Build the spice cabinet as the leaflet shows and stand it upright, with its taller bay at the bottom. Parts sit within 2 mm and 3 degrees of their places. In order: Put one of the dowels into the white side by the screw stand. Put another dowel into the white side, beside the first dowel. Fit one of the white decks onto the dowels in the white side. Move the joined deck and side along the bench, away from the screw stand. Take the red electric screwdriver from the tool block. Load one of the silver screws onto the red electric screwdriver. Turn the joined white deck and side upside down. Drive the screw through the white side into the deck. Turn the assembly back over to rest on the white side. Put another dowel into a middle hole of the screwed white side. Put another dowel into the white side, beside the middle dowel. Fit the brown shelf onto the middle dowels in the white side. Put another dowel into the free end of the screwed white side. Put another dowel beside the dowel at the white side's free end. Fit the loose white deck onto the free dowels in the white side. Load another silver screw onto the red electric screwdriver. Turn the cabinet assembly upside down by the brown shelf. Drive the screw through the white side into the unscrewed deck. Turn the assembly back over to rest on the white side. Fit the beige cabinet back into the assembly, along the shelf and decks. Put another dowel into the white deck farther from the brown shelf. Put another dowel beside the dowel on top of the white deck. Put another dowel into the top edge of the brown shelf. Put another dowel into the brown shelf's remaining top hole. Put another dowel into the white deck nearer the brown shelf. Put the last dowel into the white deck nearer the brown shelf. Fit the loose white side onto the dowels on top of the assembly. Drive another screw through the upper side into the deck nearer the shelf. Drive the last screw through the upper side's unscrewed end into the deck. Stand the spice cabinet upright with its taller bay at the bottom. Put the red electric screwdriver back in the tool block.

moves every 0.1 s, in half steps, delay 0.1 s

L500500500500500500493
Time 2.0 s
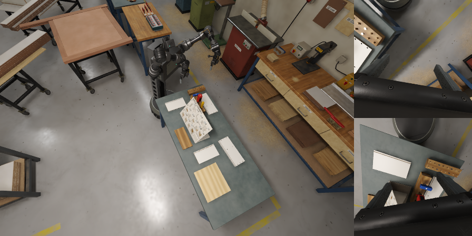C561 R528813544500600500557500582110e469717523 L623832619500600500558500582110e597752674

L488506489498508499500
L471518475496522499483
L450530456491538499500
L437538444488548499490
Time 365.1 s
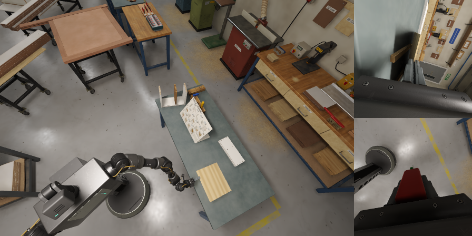C561 R380767100500600499507499400042e324691128 L568876294589522540520402509002e485811311

L500444500
L501424501
L499424499
L500424489500506497500
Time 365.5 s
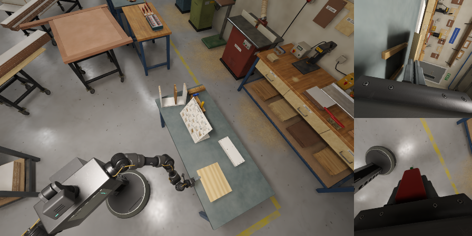C561 R380767100500600499507499400042e324691128 L568866294589522540520403509002e492802317

L498426472500512497500
L493426440499528496500
L486424409497540497500
L482424391497550497500
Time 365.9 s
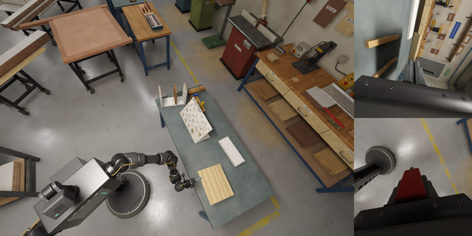C561 R380767100500600499507499400042e324691128 L567851285594522528521402507002e499789318

L481424383499552496500
L476424379499556496500e522452488
L472424378500556497500e508470517
L468422382501556499500e503468541
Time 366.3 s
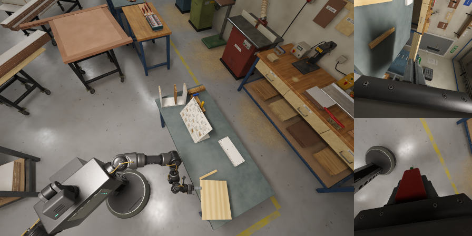C561 R380767100500600499507499400042e324691128 L562837262597522492522402500002e504778317

L465420384503556500500
L458418386507558502500
L451420387510560505500
L445422392514558506500
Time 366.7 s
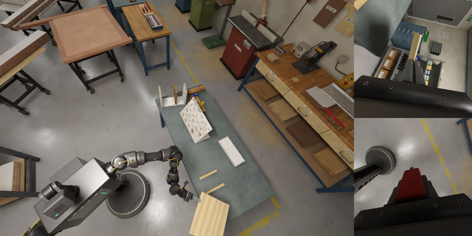C561 R380767100500600499507499400042e324691128 L555822240587525457521403487002e505767325

L441424397515558507500e506424521
L436424403518558508500e508420506
L435424411521558508500e509420495
Re501498501 L434428419525554509500e509422480
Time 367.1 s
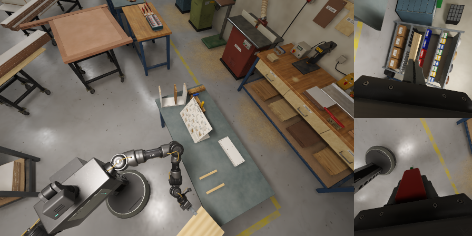C561 R380767100500600499507499400042e324691128 L541806218559538428516408465002e507752328

L434430427528552509500e509424466
L432434437532548511500e508416451
L434436447535546511500e504410444
L435438457538544508500
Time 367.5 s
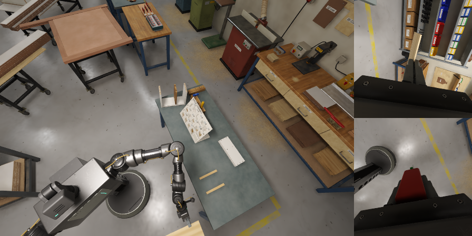C561 R380767100500600499507499400042e324691128 L530795207532555423507417444002e508735319

L434440466541542508500
L434440474544538508500
L434436480546534508500
L437432494551526507500
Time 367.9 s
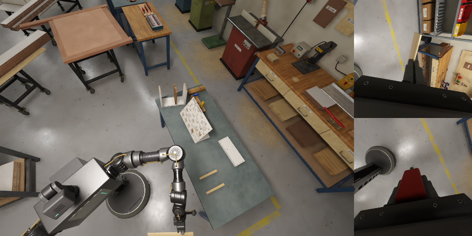C561 R380767100500600499507499400042e324691128 L515782200506580440490440420002e506717304

L436424508555518503500
L437418527557504502500
L440414538557492502500e419386406
L446412545549474503500e413394425
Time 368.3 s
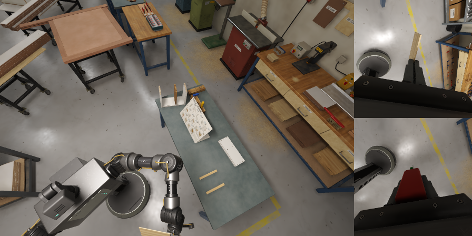C561 R380767100500600499507499400042e324691128 L503767204500596474486474404002e494696285

L453414547540460504500e414406447
L465426544525448504500e427426478
L473436542515442505500e438438498
L479444539508438503500e453454511
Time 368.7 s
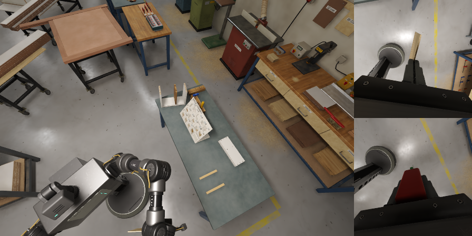C561 R380767100500600499507499400042e324691128 L496753212502600493513493401002e479680279

L479444536506440503500e459460514
L476446533504442504500e459462514
L478448529504448504500e459464512
L482460525504458504500e462470509
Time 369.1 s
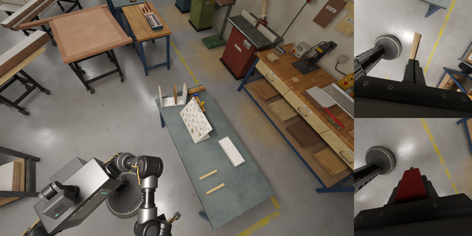C561 R380767100500600499507499400042e324691128 L492742219502600498552497415002e471672282

L487472518503470503500e469476505
L493486510501484501500
L498494504
hold
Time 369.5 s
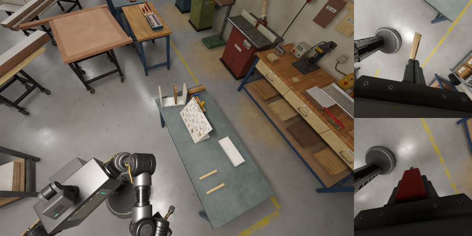C561 R380767100500600499507499400042e324691128 L489737221501600500567500425002e467669283

hold
hold
L499498501 B499500499
B497500498
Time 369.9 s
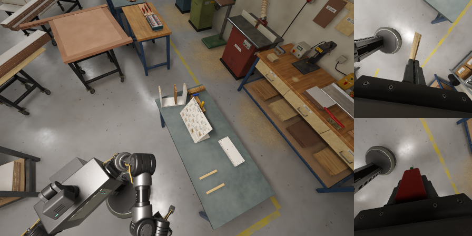C561 R380767100500600499507499400042e324691128 L489737221501600500567500425002e467669283

B493500495
B488500492
B484500488
B480500486
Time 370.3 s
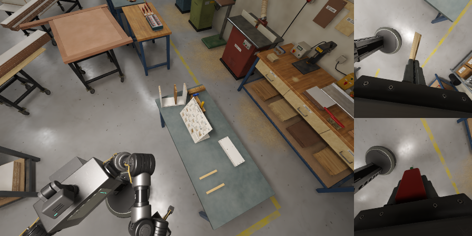C561 R374767103500600499505499400042e318691132 L486738222500600500565500424002e464669284

B476500483
B472501480
R497496503 B468501477
B465501476
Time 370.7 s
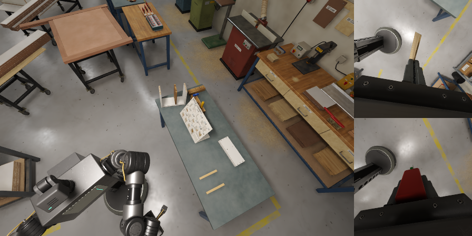C561 R359767109500600499500499400042e302691143 L477737222501600500561500421002e457669285

B461501475
L497498503 B457501471
B453501468
R496496505 B451502466
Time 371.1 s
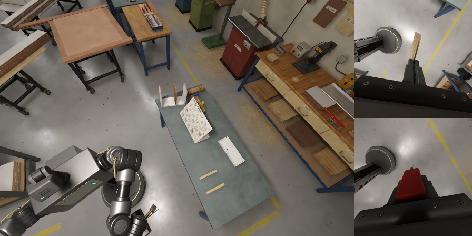C561 R335767121500600499492499400042e281691159 L461738225500600500555500416002e446669290

B447502462
B444502462
B441502461
B439502458
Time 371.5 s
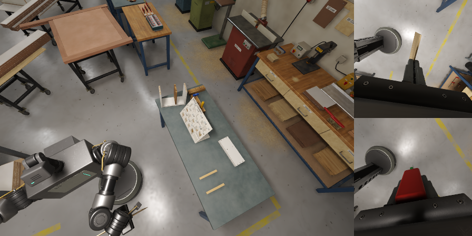C561 R300767143500600499480499402042e254691185 L438737230501600500544500410002e433669296

B436503456
B434503455
R498496504 B431503453
B429503452
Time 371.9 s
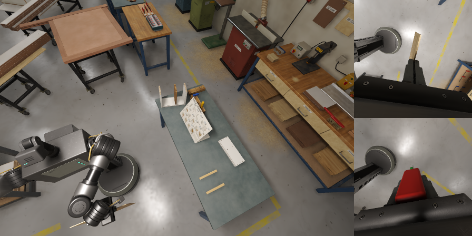C561 R270767167500600499469499405042e225691220 L417738239501600500534500406002e417669306

L498496505 B428504450
B426504449
B424504449
B422504449
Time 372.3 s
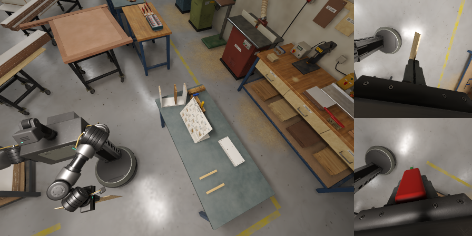C561 R235767204500600499455499411042e199691262 L391737252501600500520500402002e402669319

B422504447
B420504446
B421504446
B420504445
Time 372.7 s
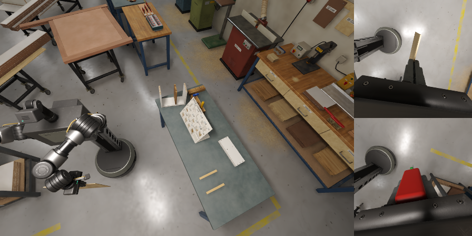C561 R206767247500600499442499418042e179691311 L368737271501600500504500400002e388669336

B419505445
B419505445
B420504446
B420504447
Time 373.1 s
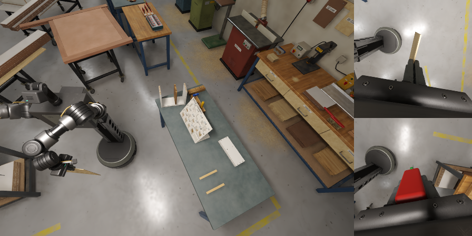C561 R180767303500600499428499430042e166691364 L343737297501600500486500401002e376669355

B422504447
B423504446
B422504448
B425504449
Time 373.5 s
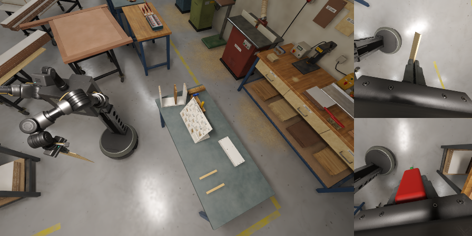C561 R167767348500600499419499441042e161691416 L329737320501600500473500404002e368669374

B425504449
B428504451
B429504453
B431504454
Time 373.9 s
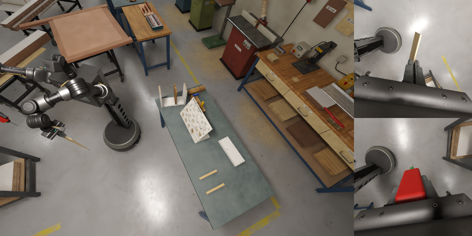C561 R161767398500600499412499453042e165691466 L316737346501600499459500409002e363669394

B434503457
B436503459
B439503461
B442503462
